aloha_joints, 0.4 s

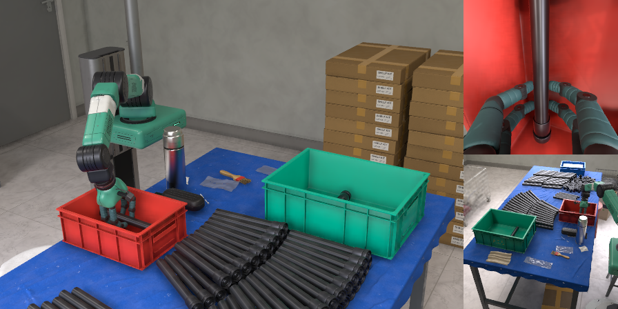R joints 59 66 54 10 80 27, 386 -464 792, -2 38 -93, 0 -93 -38, 19, tips 19 -16 146, 18 18 146, -18 18 146, -18 -17 146. Torso joints 730. Camera 1507 -1592 1642, -50 78 -39, 85 53 -3
[1.035, 1.150, 0.947, 0.176, 1.394, 0.474, 0.15, 0.019, -0.016, 0.146, 0.018, 0.018, 0.146, -0.018, 0.018, 0.146, -0.018, -0.017, 0.146, 0.730]

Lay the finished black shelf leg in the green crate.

[1.010, 1.008, 0.921, 0.155, 1.489, 0.379, 0.03, 0.019, 0.006, 0.136, 0.018, -0.013, 0.130, -0.018, -0.014, 0.130, -0.018, 0.013, 0.131, 0.731]
